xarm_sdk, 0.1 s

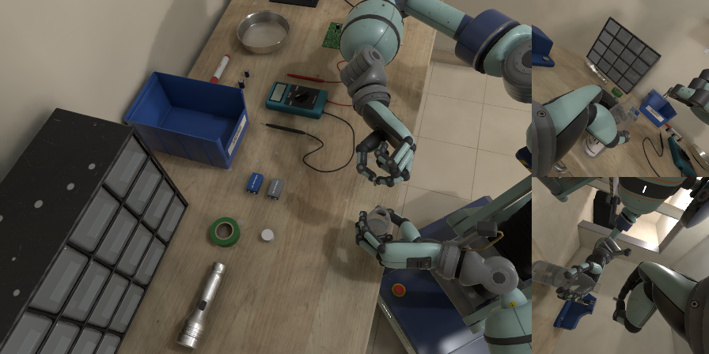R 440 -165 184, 78 56 -26, -54 83 16, 0, tips 18 37 106, 19 52 108, 7 44 65, -10 42 58. L 440 -150 78, 0 -95 -31, -100 0 -1, 18, tips 16 -29 124, 24 -61 124, 7 -63 124, -10 -43 56. Camera 671 58 771, -11 -48 -87, -90 42 -12
right.set_servo_cartesian([440.3, -164.8, 184.4, 147.8, 72.2, -177.8])
right.set_gripper_position(0)
right.move_thumb(17.8, 36.8, 106.0)
right.move_index(19.1, 52.0, 107.7)
right.move_middle(6.9, 44.3, 64.6)
right.move_ring(-9.9, 41.9, 57.6)
left.set_servo_cartesian([439.8, -149.9, 77.9, -178.6, -72.1, -91.5])
left.set_gripper_position(160)
left.move_thumb(16.1, -28.7, 123.7)
left.move_index(23.9, -60.8, 124.1)
left.move_middle(6.8, -62.7, 123.7)
left.move_ring(-10.0, -43.1, 56.0)

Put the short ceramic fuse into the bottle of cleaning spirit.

right.set_servo_cartesian([438.7, -141.0, 178.1, 165.8, 76.6, -152.4])
right.move_thumb(18.4, 40.3, 104.2)
right.move_index(19.5, 48.1, 104.9)
right.move_middle(6.9, 44.4, 64.6)
right.move_ring(-9.8, 41.2, 58.4)
left.set_servo_cartesian([440.2, -150.7, 74.5, -180.4, -72.4, -89.8])
left.set_gripper_position(28)
left.move_thumb(15.2, -47.6, 118.5)
left.move_index(22.8, -54.9, 122.5)
left.move_middle(5.6, -50.0, 117.0)
left.move_ring(-9.9, -42.4, 56.2)
